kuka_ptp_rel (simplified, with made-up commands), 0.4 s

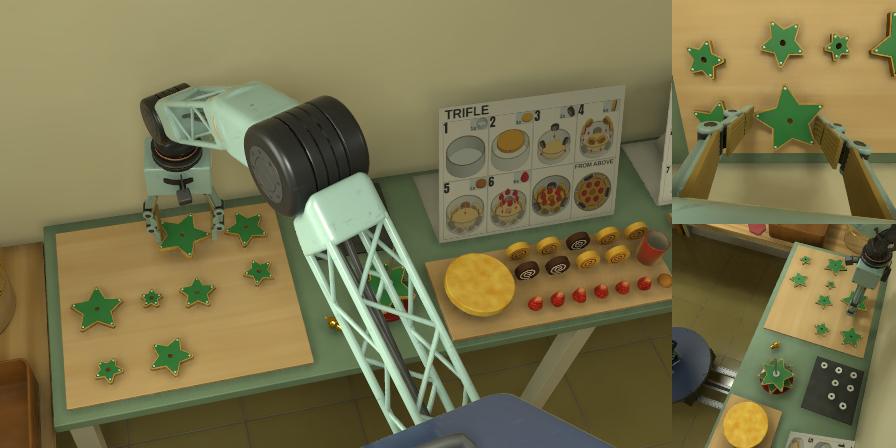R joints -20 53 77 0 49 29, 911 327 68, 1 0 -100, 14 99 0, 97. Torso joints 148. Base. Camera -92 374 1424, 57 -21 -80, -24 -97 8

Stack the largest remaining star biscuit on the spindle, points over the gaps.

PTP_REL {A1 3.69, A2 -6.98, A3 9.31, A4 -0.01, A5 -2.11, A6 -5.55}
GRIP(93.5)
